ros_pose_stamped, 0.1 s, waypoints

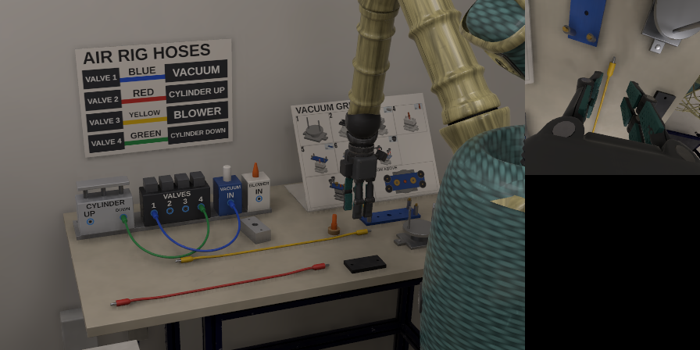R 356 -610 937, 0 1 -100, -51 86 1, 42. Camera 243 1122 1745, 19 -90 -39, -98 -21 0
pose: {position: {x: 0.3562, y: -0.6105, z: 0.9373}, orientation: {x: -0.263, y: 0.965, z: 0.003, w: 0.001}}
gripper: {position: 0.0425}

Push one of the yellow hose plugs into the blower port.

pose: {position: {x: 0.3559, y: -0.6106, z: 0.9174}, orientation: {x: -0.262, y: 0.965, z: 0.003, w: 0.001}}
gripper: {position: 0.0305}
